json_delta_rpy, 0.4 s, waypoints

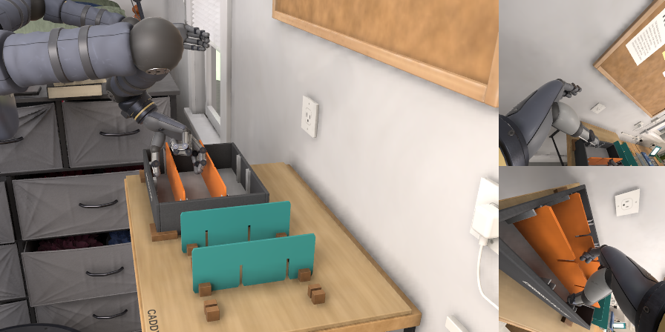R 447 -187 907, -8 -55 -83, 100 -8 -4, 80, tips 15 1 125, 24 95 126, 6 98 125, -10 40 66, -21 39 59. L 599 187 1137, 7 -99 -14, -100 -6 -6, 96, tips 15 12 123, 21 -106 124, 4 -106 125, -13 -107 122, -28 -104 102. Camera 143 -1235 1373, 39 84 -39, 91 -41 2

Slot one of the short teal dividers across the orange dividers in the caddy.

{"right": {"position": {"x": -0.4, "y": 0.1, "z": 4.6}, "grip": 0.47, "thumb": {"thumb_x": 0.0, "thumb_y": 19.3, "thumb_z": -0.1}, "index": {"index_x": 0.0, "index_y": -17.6, "index_z": 0.0}, "middle": {"middle_x": 0.0, "middle_y": -19.1, "middle_z": 0.0}, "ring": {"ring_x": 0.0, "ring_y": 0.6, "ring_z": -0.2}, "little": {"little_x": 0.4, "little_y": -0.1, "little_z": -0.1}}, "left": {"position": {"x": 0.0, "y": -0.3, "z": 0.0}, "rotation": {"roll": 0.0, "pitch": 0.0, "yaw": 0.1}}}
